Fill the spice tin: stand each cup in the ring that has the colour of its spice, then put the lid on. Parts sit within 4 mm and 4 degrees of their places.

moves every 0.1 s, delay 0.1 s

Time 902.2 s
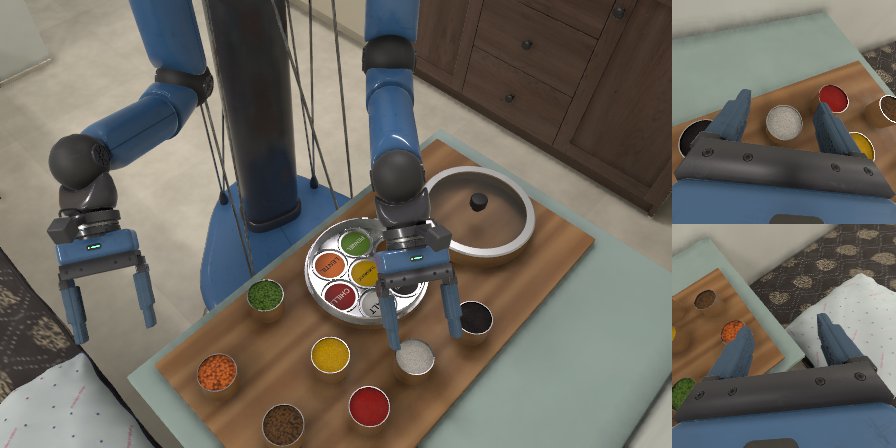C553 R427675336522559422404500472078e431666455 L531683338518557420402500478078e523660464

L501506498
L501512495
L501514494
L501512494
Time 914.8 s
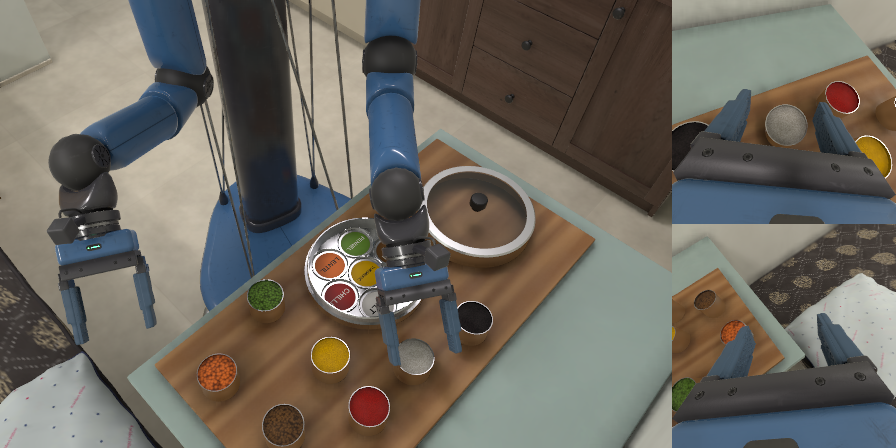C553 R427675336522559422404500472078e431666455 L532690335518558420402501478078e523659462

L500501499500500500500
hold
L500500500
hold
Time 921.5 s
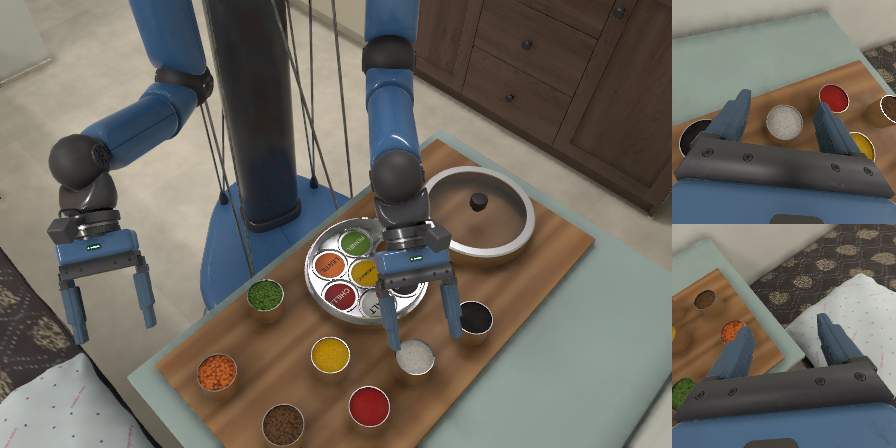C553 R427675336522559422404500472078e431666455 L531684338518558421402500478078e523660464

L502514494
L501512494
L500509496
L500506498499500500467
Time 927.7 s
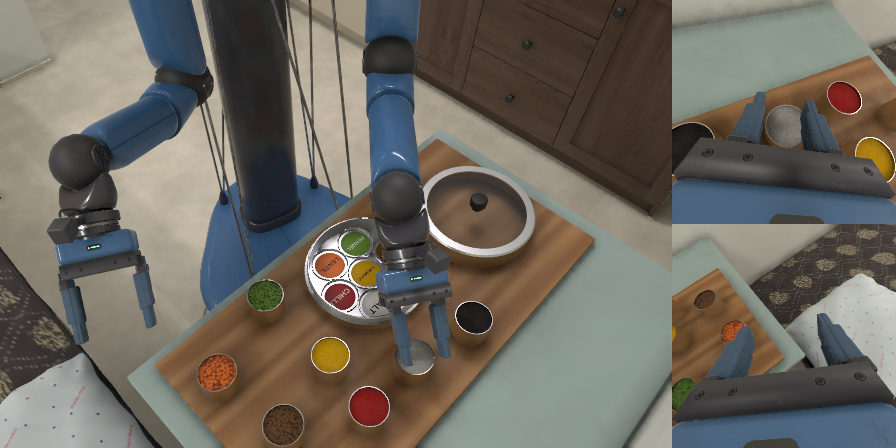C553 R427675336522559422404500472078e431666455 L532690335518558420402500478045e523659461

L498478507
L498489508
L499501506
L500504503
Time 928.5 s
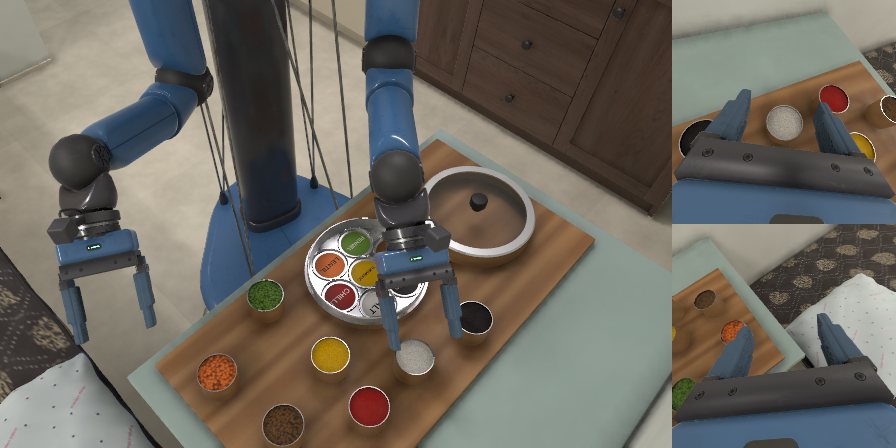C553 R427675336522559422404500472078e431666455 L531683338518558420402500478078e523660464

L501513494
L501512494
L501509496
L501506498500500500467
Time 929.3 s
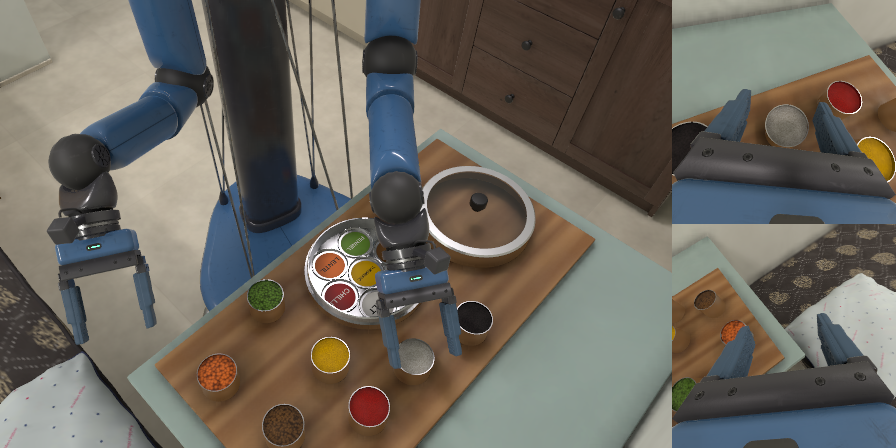C553 R427675336522559422404500472078e431666455 L532691335518558420402500478074e523659461

hold
hold
hold
hold
L500492501
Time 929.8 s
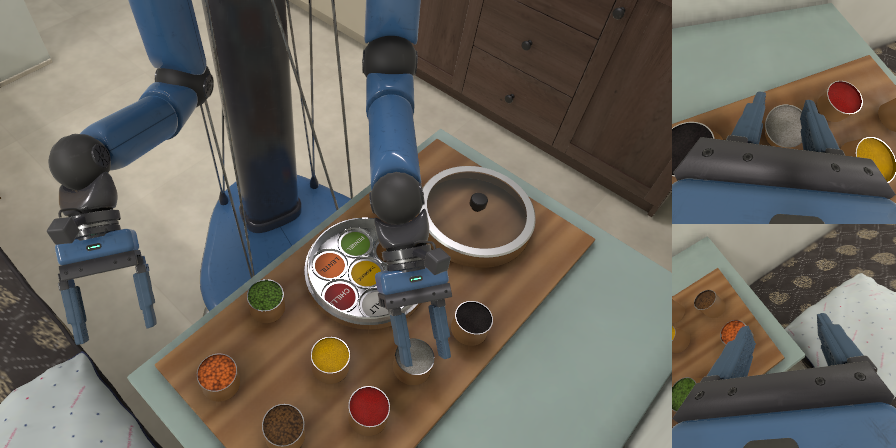C553 R427675336522559422404500472078e431666455 L532691334518558420402500478045e523659461

L500484501500500500533
L499478504
L498478507
L498489508
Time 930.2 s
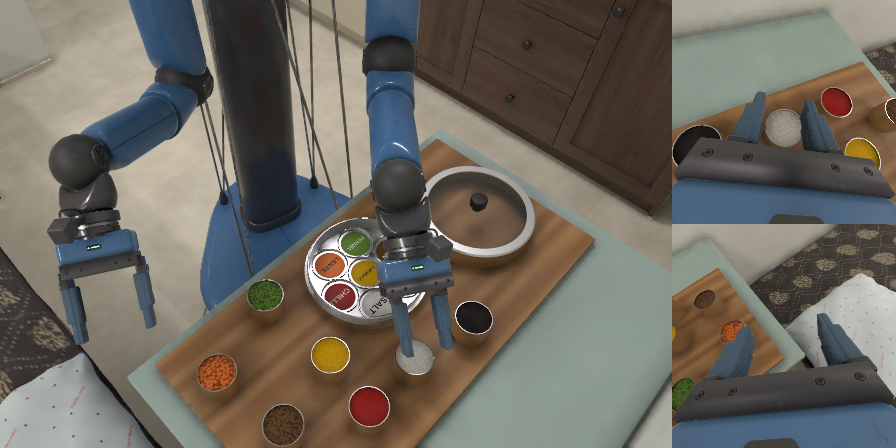C553 R427675336522559422404500472078e431666455 L532684336518558420402500478045e523659462

L499501506
L500504503
hold
hold
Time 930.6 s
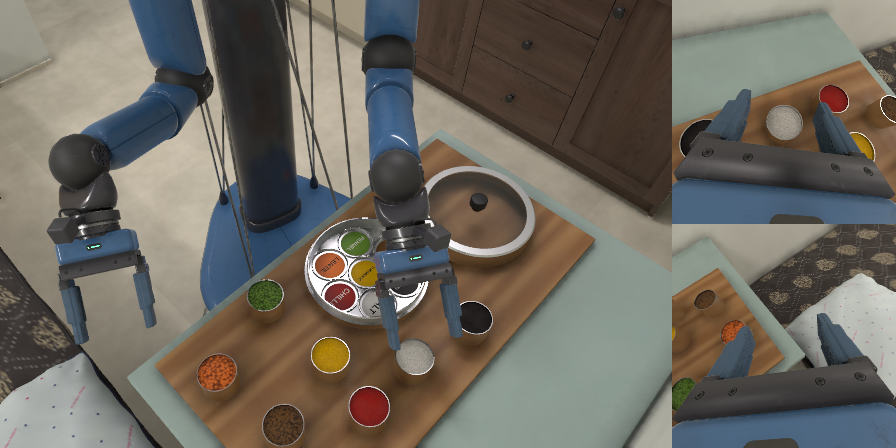C553 R427675336522559422404500472078e431666455 L531683338518558420402500478078e523660464

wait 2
L500507498
L501513495
L502514494
L501512494
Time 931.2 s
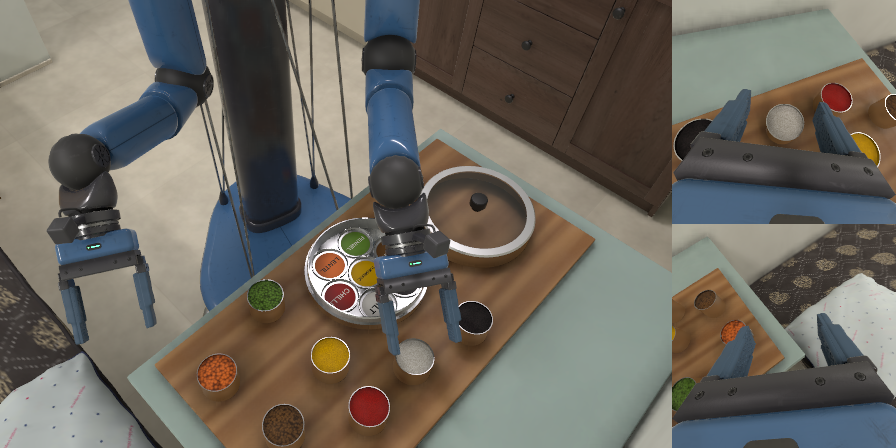C553 R427675336522559422404500472078e431666455 L531686337518558420402500478078e523659463

L500509496
L500505497500500500467
L501503499
L501502499
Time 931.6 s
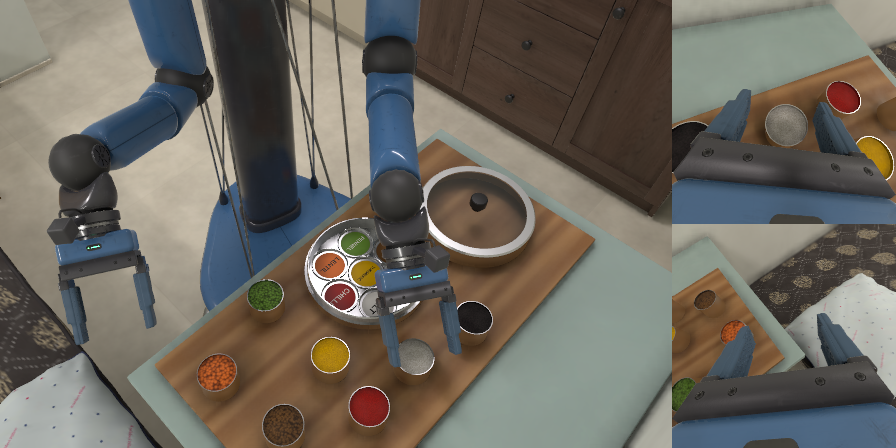C553 R427675336522559422404500472078e431666455 L532691335518558420402500478078e523659461

L500501500
hold
hold
hold
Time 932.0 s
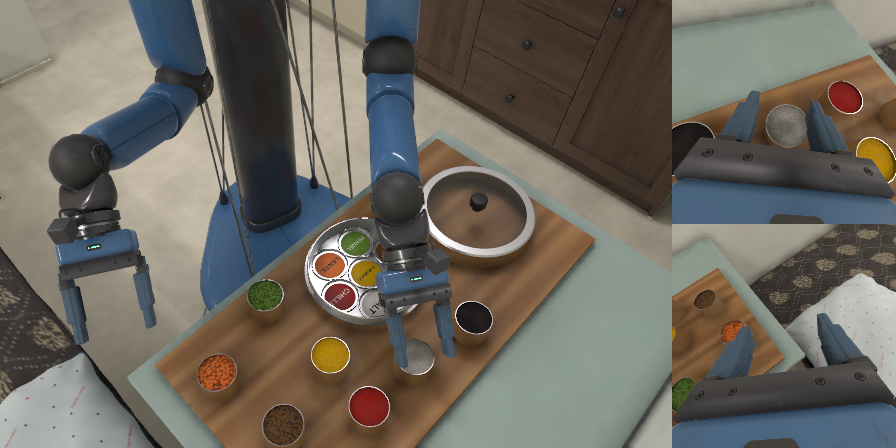C553 R427675336522559422404500472078e431666455 L532691335518558420402500478051e523659461

hold
hold
L500492500
L500484501500500500533
L499478504
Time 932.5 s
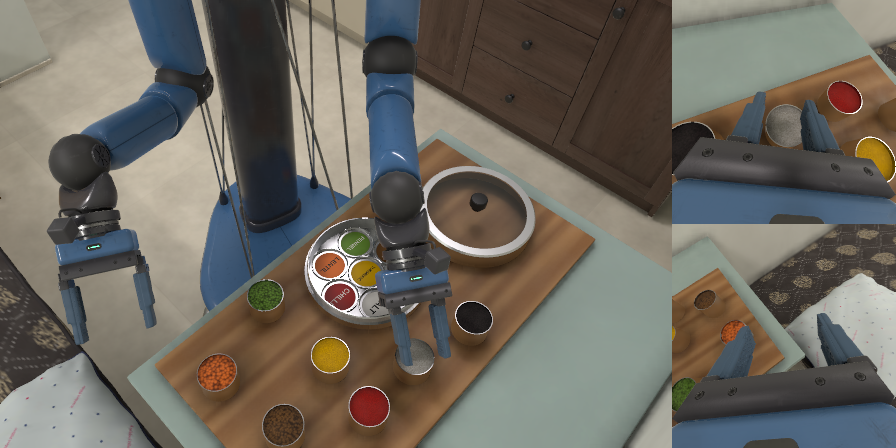C553 R427675336522559422404500472078e431666455 L532690335518558420402501478045e523659461

L498478507
L498489508
L499501506
L500504503
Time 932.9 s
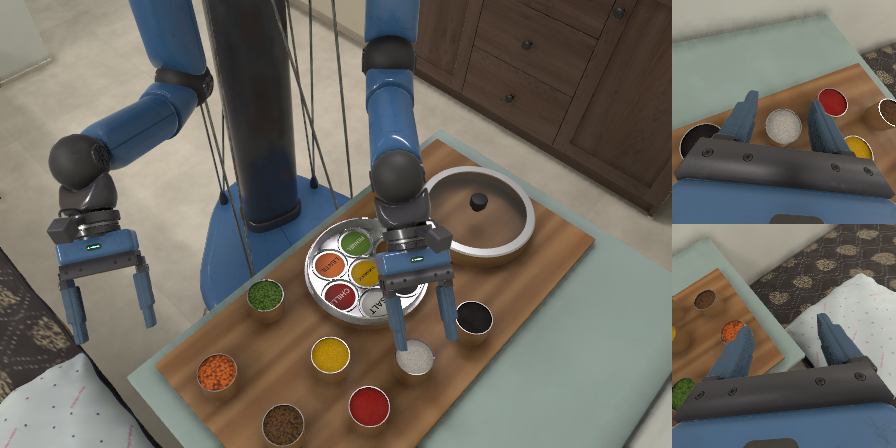C553 R427675336522559422404500472078e431666455 L531682337518558420402500478069e523659463

hold
hold
hold
L500507498
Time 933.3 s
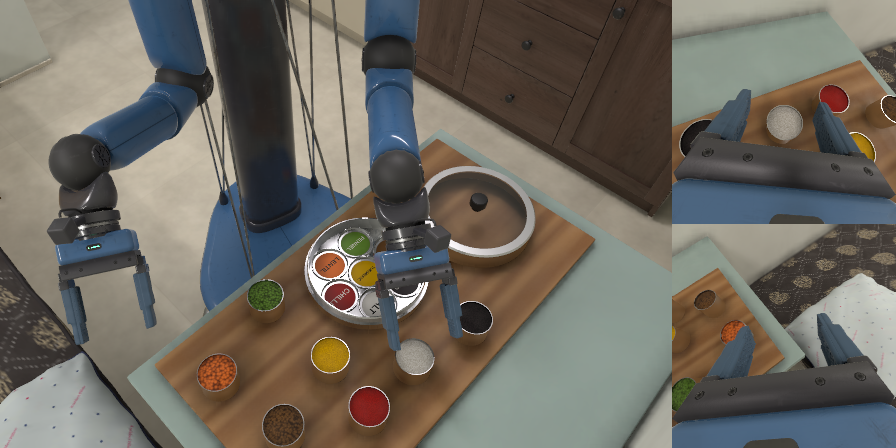C553 R427675336522559422404500472078e431666455 L531683338518558420402500478078e523660464

L501513495
L501514494
L501512494
L501509496
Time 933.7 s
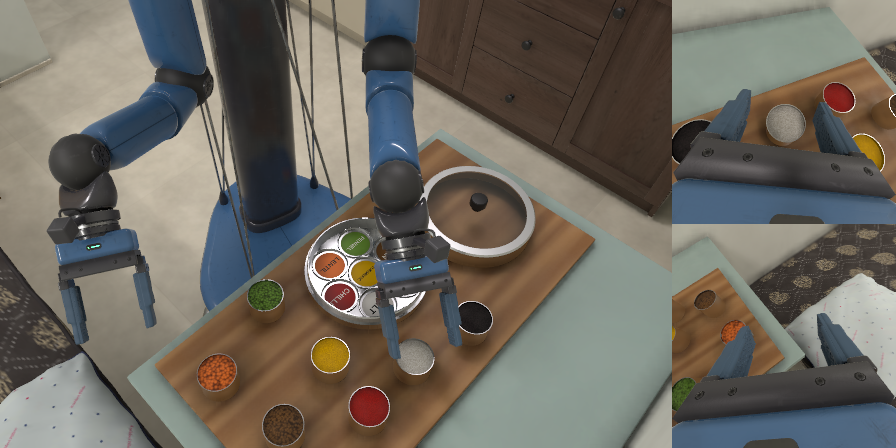C553 R427675336522559422404500472078e431666455 L532687336518558421402501478078e523659463

L501505497500500501467
L500503499
L500502500
L500501500
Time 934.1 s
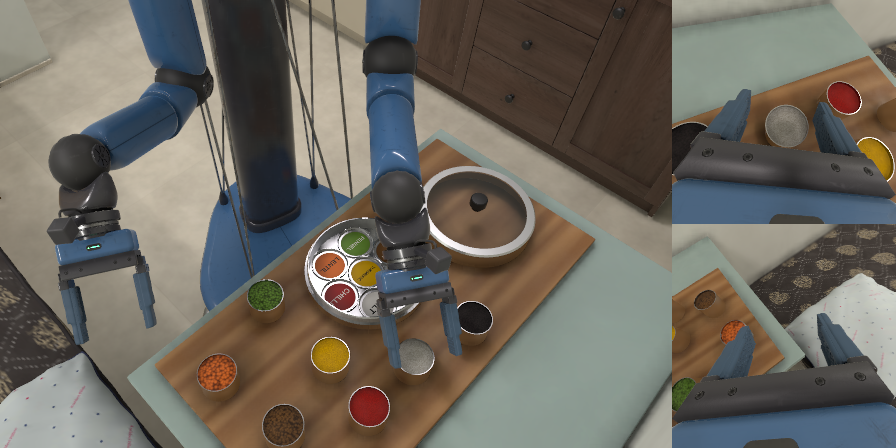C553 R427675336522559422404500472078e431666455 L532691335518558421403500478078e523659461

hold
hold
hold
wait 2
L500492500
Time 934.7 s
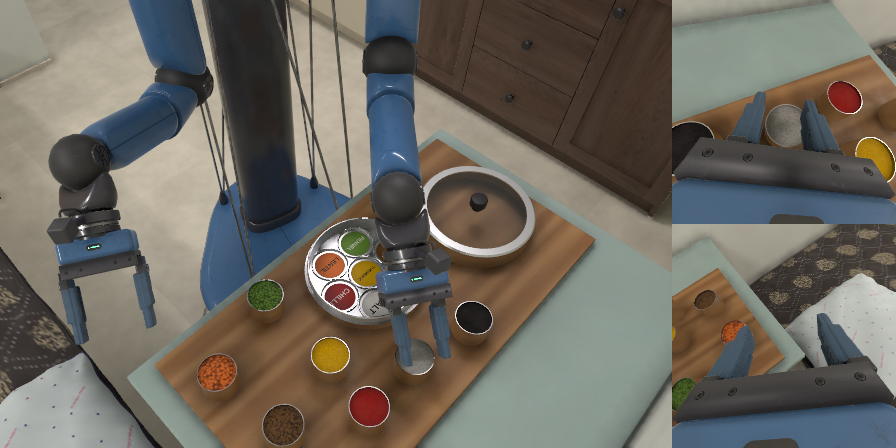C553 R427675336522559422404500472078e431666455 L532691335518558421402500478045e523659461

L500484501500500500533
L499478504
L498478508
L498489508
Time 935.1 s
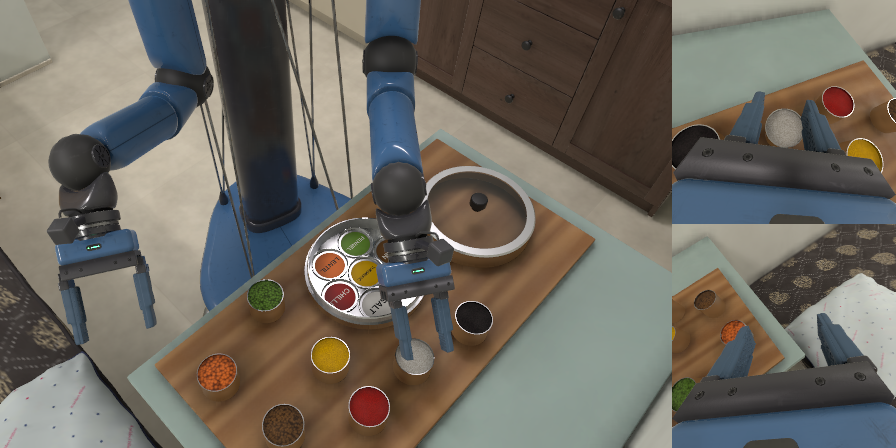C553 R427675336522559422404500472078e431666455 L532685335518558420402500478054e523659462

L499501506
L500504503
L500502501
hold
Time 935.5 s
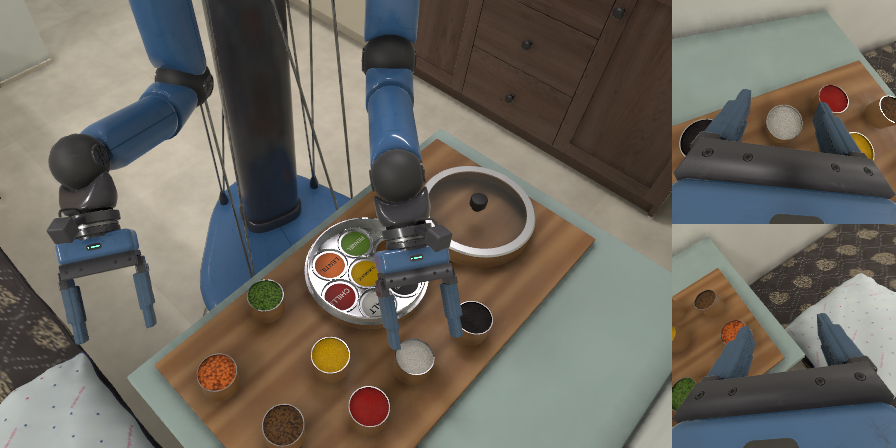C553 R427675336522559422404500472078e431666455 L531683338518558420402500478078e523660464

hold
L500507497
L501513495
L502513494
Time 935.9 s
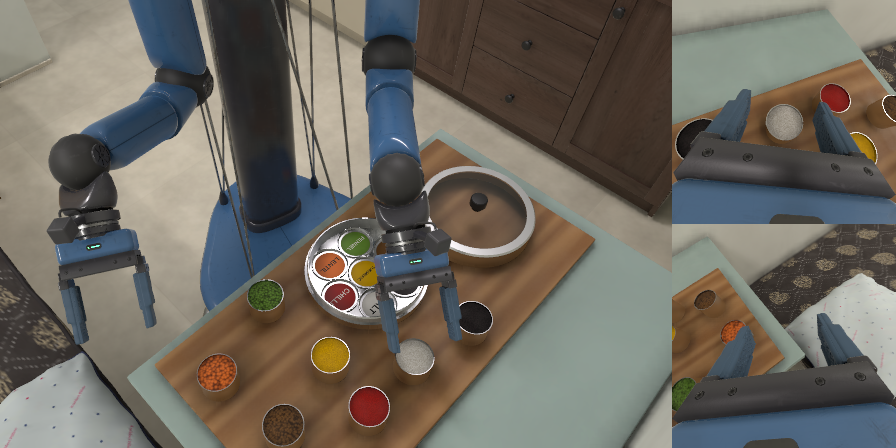C553 R427675336522559422404500472078e431666455 L531686337518558421402500478078e523660463

L501512494
L500509495
L500506497500500500467
L501503499
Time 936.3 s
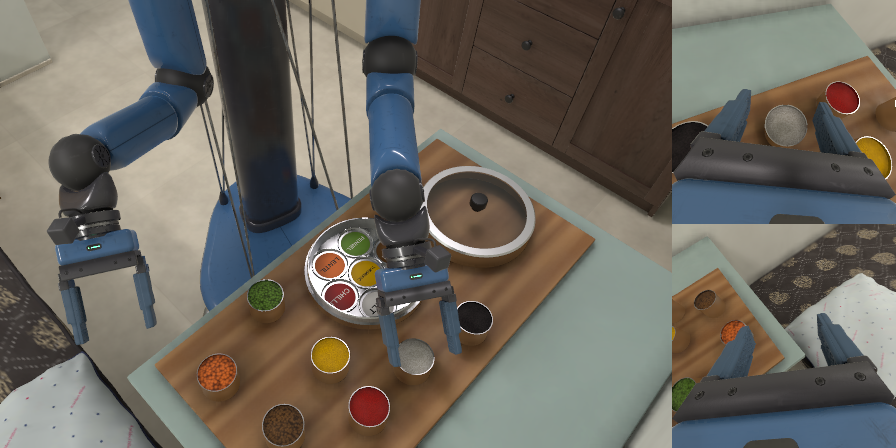C553 R427675336522559422404500472078e431666455 L532690335518558420402500478078e523659461

L501502500
hold
hold
hold
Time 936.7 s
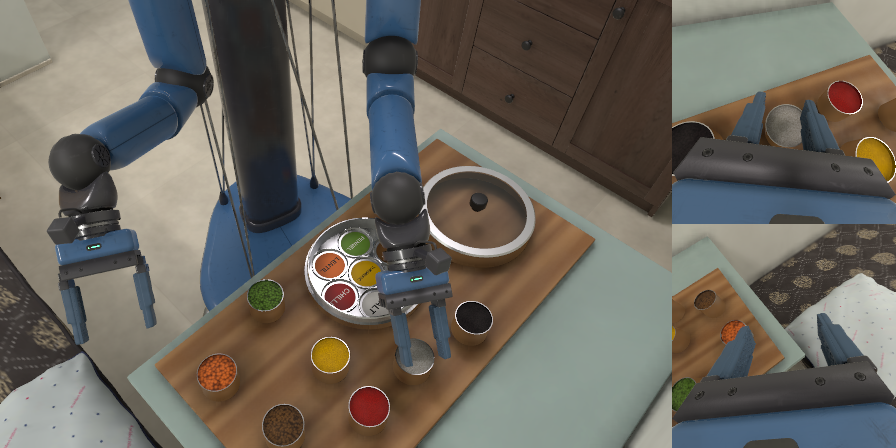C553 R427675336522559422404500472078e431666455 L532691334518558421403500478045e523659461

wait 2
L499492500
L499484501500500500533
L499478504
L499478507
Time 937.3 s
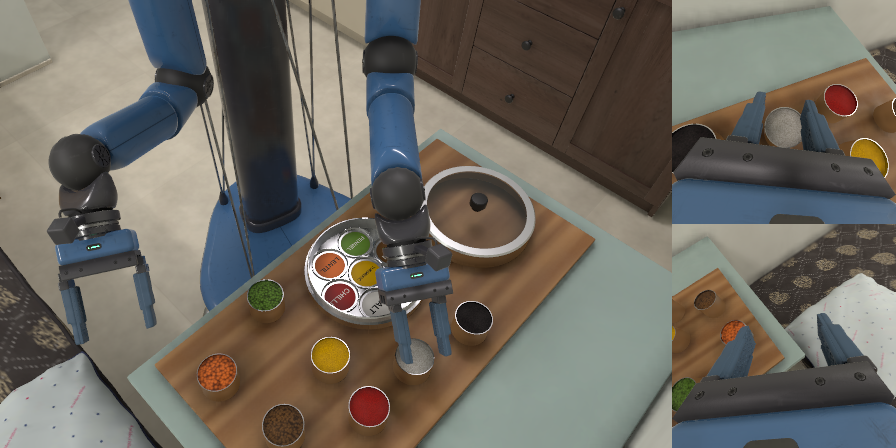C553 R427675336522559422404500472078e431666455 L532688335518558421403500478045e523659461

L499489508
L499502507
hold
hold
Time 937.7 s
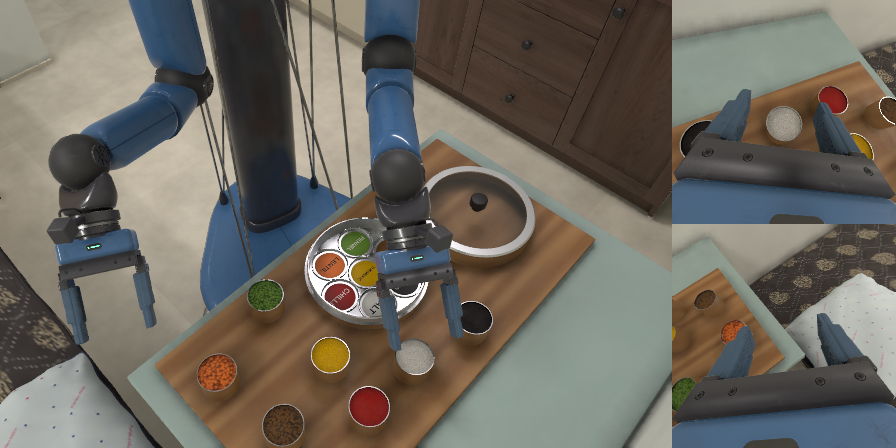C553 R427675336522559422404500472078e431666455 L531683338518558421402500478078e523660463

hold
L500507498
L501513495
L502514494
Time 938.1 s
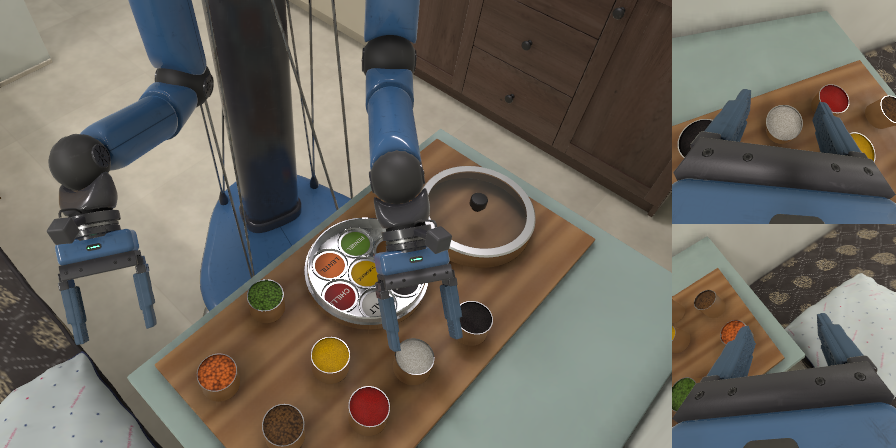C553 R427675336522559422404500472078e431666455 L531685337518558421403500478078e523660463

L502512494
L501509495
L500506497499500500467
L500503499
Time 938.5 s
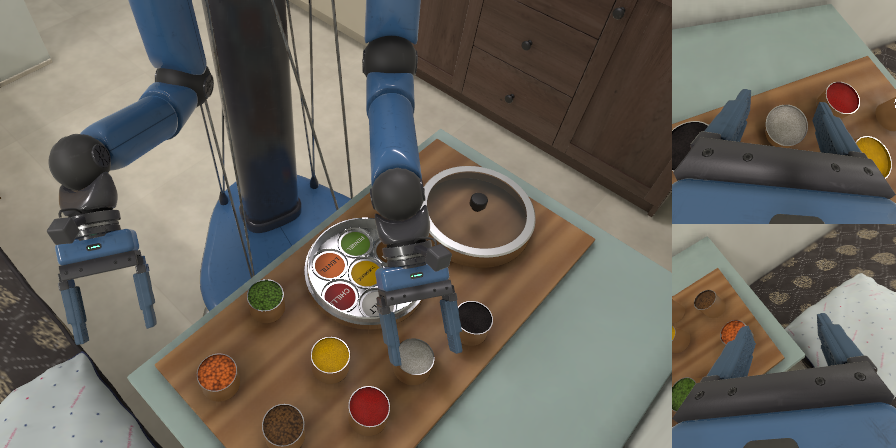C553 R427675336522559422404500472078e431666455 L532690335518558421402500478078e523659461

L500502500
hold
hold
hold
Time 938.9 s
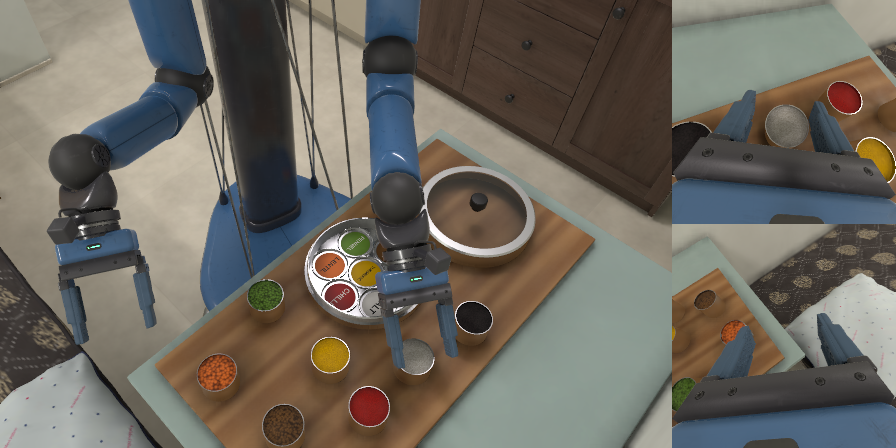C553 R427675336522559422404500472078e431666455 L532691334518557420403500478060e523659461

hold
hold
hold
L500492500
L500484501500500500533
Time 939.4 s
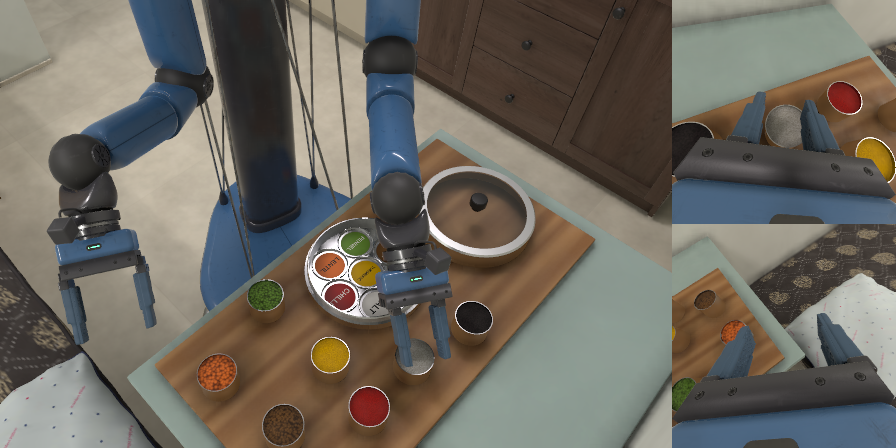C553 R427675336522559422404500472078e431666455 L532691334518558420403500478045e523659461

L499478504
L498478508
L498489508
L499501506
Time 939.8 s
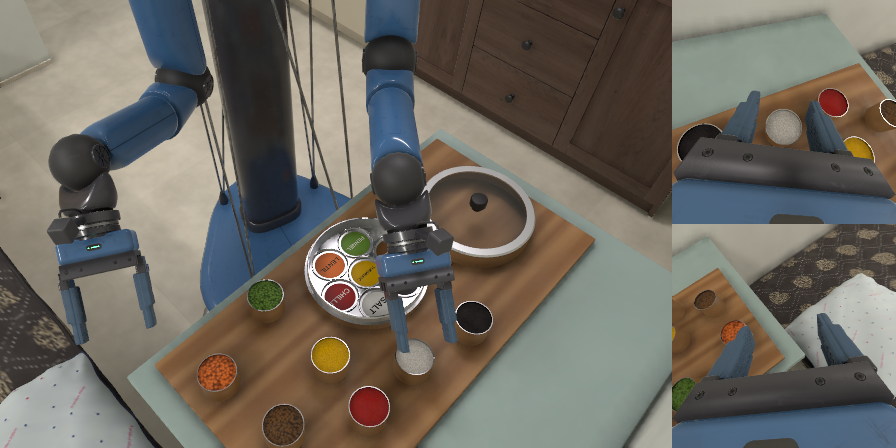C553 R427675336522559422404500472078e431666455 L531682337518557420402500478064e523659462

L500504503
L500502501
hold
hold
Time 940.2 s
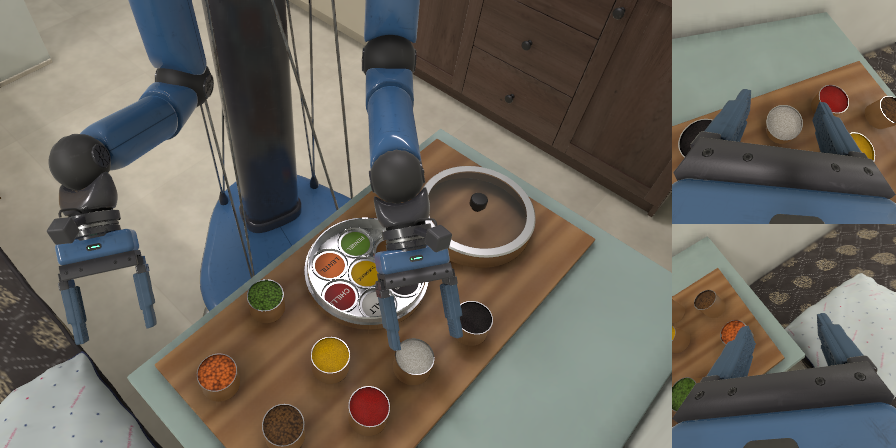C553 R427675336522559422404500472078e431666455 L531683338518557420403500478078e523660464

L500506497
L501512495
L502514494
L501513494
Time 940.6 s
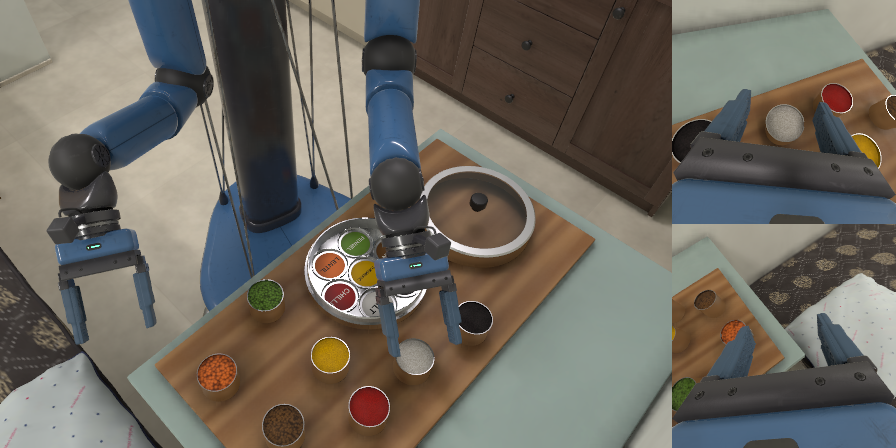C553 R427675336522559422404500472078e431666455 L531687336518557420403500478078e523659463

L501509496
L500505498500500500467
L500503499
L500502499
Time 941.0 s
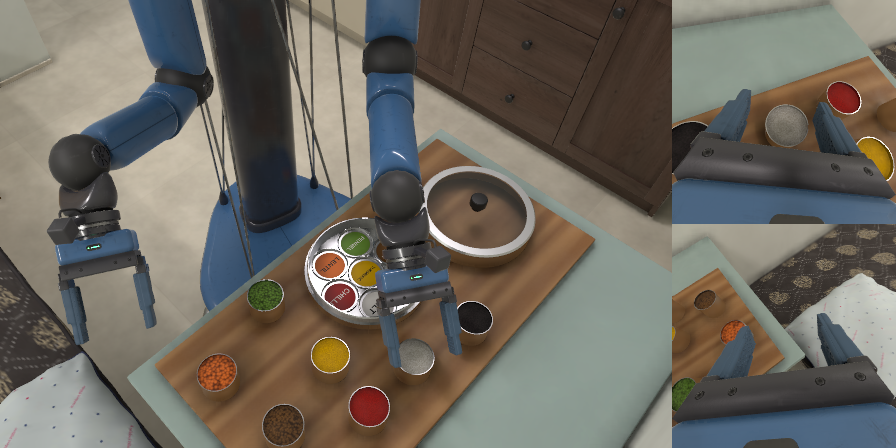C553 R427675336522559422404500472078e431666455 L532691335518557420403500478078e523659462

hold
hold
hold
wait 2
L500492500
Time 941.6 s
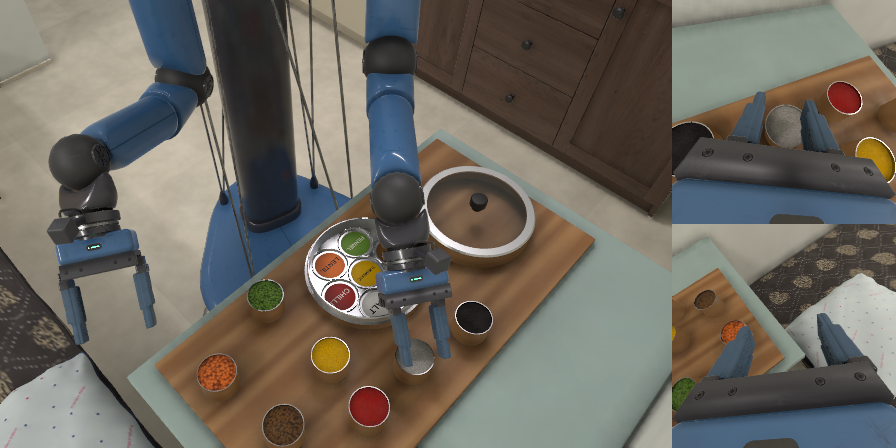C553 R427675336522559422404500472078e431666455 L532691334518557420403500478045e523659461

L500484501500500500533
L499478504
L498479508
L498489508
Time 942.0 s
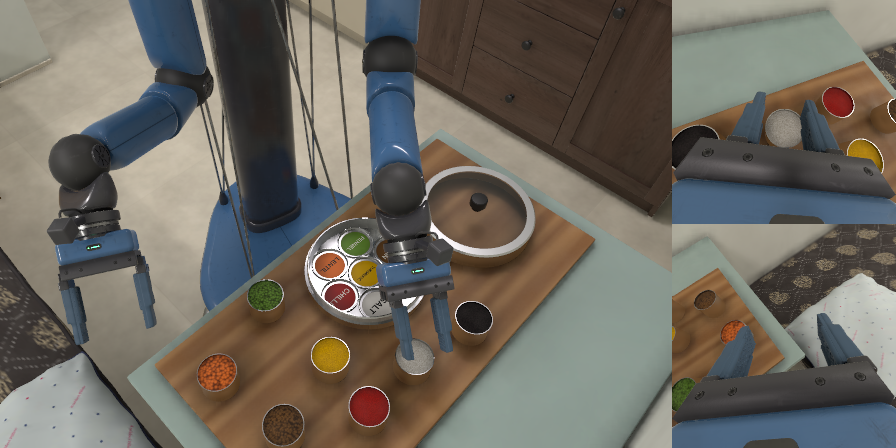C553 R427675336522559422404500472078e431666455 L532685335518557420403500478049e523659462

L499501506
L500504503
L500502501
hold
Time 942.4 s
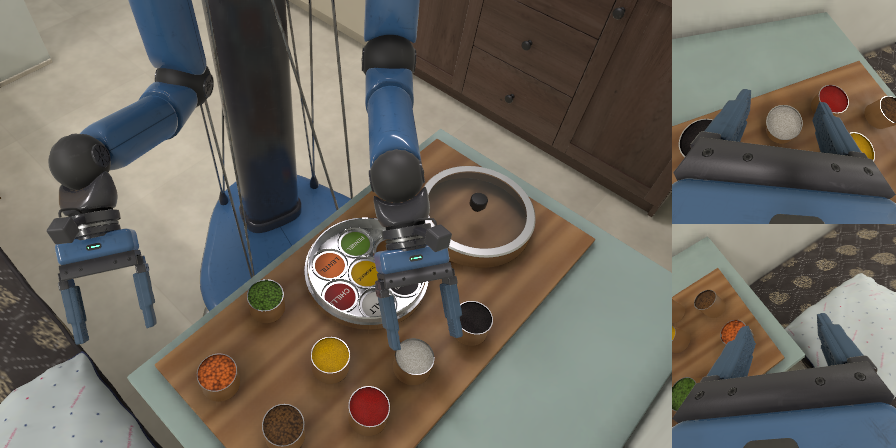C553 R427675336522559422404500472078e431666455 L531683338518557420403500478078e523660464

hold
L501506498
L501513495
L501514493
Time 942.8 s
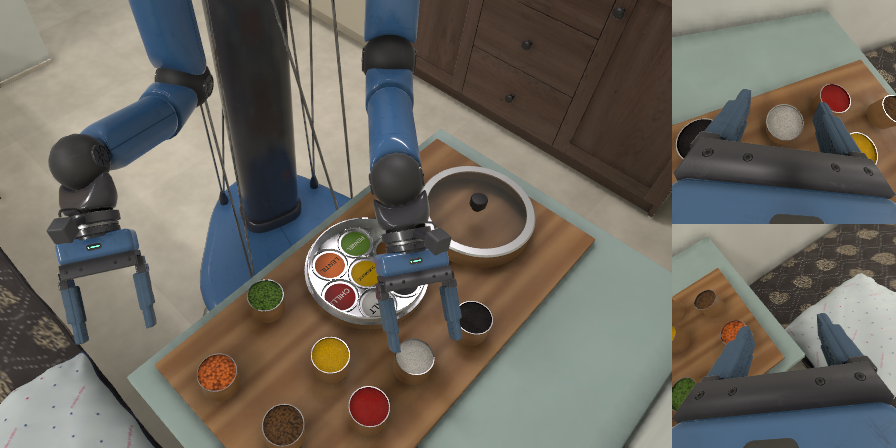C553 R427675336522559422404500472078e431666455 L531685337518558420403500478078e523660464

L501512494
L501509496
L501506498500500500467
L500503499
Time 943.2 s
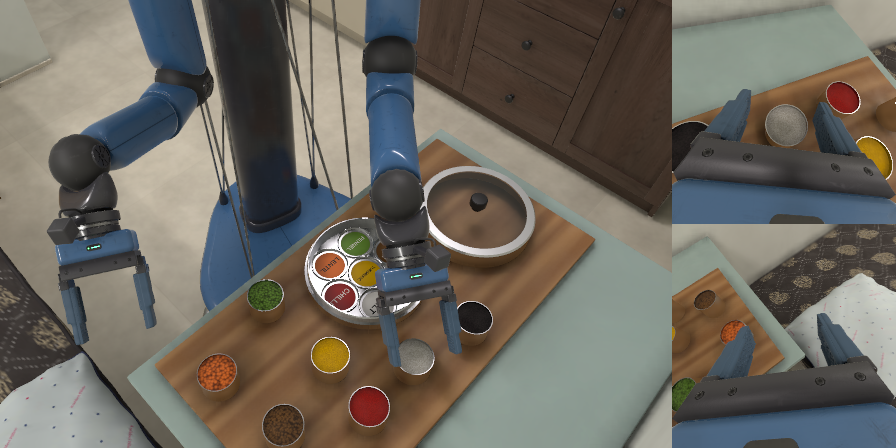C553 R427675336522559422404500472078e431666455 L532690335518557420403500478078e523659462

L500502499
hold
hold
hold
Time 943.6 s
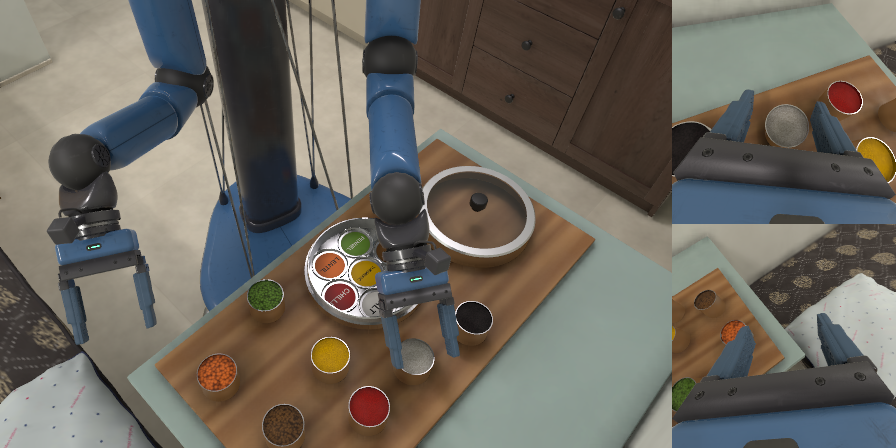C553 R427675336522559422404500472078e431666455 L532691334518558420403500478064e523659461

hold
hold
hold
L500492500
L500484501500500500533
